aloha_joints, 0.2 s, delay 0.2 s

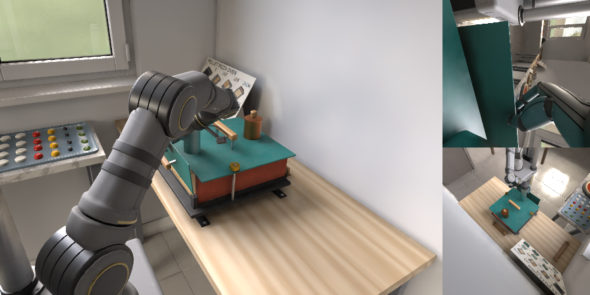R joints -24 35 16 81 45 82 -173, 334 391 188, -3 69 -72, -100 -3 0, 0, tips 12 32 104, 17 43 105, 4 44 104. Torso joints 515. Base. Camera 69 -350 601, 45 75 -48, 87 -49 4
[-0.419, 0.615, 0.278, 1.408, 0.785, 1.437, -3.011, 0.00, 0.012, 0.032, 0.104, 0.017, 0.043, 0.105, 0.004, 0.044, 0.104, 0.515, 0.000, 0.000, 0.000]

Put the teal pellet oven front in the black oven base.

[-0.365, 0.642, 0.356, 1.413, 0.741, 1.403, -3.007, 0.00, 0.014, 0.045, 0.099, 0.016, 0.033, 0.101, 0.004, 0.040, 0.101, 0.516, 0.000, 0.000, 0.000]
